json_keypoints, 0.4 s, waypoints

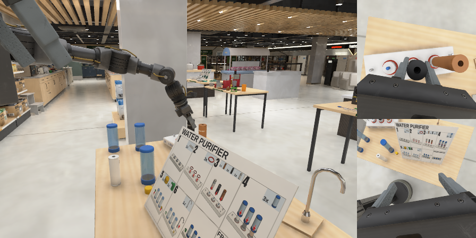R 538 -121 485, 21 46 -86, 91 -42 0, 110. L 598 711 154, 40 22 -89, 48 -88 0, 39. Base. Camera 797 -376 480, -24 94 -26, 97 24 0
{"right": {"points": [512.6, -175.6, 589.0, 479.3, -93.4, 485.3, 597.3, -148.0, 485.6]}, "left": {"points": [549.6, 685.1, 261.1, 611.8, 685.4, 154.3, 583.4, 737.5, 154.4]}, "base": [0.0, 0.0, 0.000]}

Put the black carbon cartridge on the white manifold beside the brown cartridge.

{"right": {"points": [512.6, -176.0, 588.9, 479.3, -93.8, 485.2, 597.3, -148.4, 485.5]}, "left": {"points": [549.3, 684.5, 254.5, 607.5, 692.1, 147.7, 587.2, 729.6, 147.8]}}
